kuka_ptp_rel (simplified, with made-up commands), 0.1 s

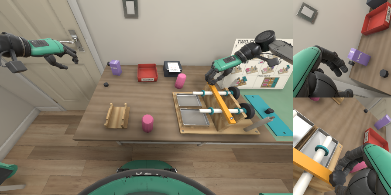R joints 80 61 -72 67 118 -86 -85, 521 -359 136, 1 0 -100, 3 100 0, 20, tips 10 30 124, 24 65 126, 6 65 125, -10 41 56, -22 42 51. L joints 46 91 -36 113 98 -39 -30, 520 349 242, 41 7 -91, -68 69 -25, 32, tips 15 -23 124, 23 -70 125, 6 -70 125, -10 -40 66, -22 -39 59. Torso joints 267. Base. Head 0 46. Camera 123 0 494, 62 0 -78, 0 -100 0

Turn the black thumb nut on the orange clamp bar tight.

R: PTP_REL {A1 -0.03, A2 0.10, A3 0.02, A4 0.09, A5 0.04, A6 0.01, A7 -0.02}
R: GRIP(6.3)
R: SET_thumb({thumb_x -8.1, thumb_y -14.9, thumb_z 3.9})
R: SET_index({index_x 2.8, index_y 8.1, index_z 2.0})
R: SET_middle({middle_x 0.2, middle_y 6.3, middle_z 2.2})
L: PTP_REL {A1 0.01, A2 0.11, A3 0.00, A4 0.13, A5 -0.02, A6 0.05, A7 0.10}
L: GRIP(32.0)
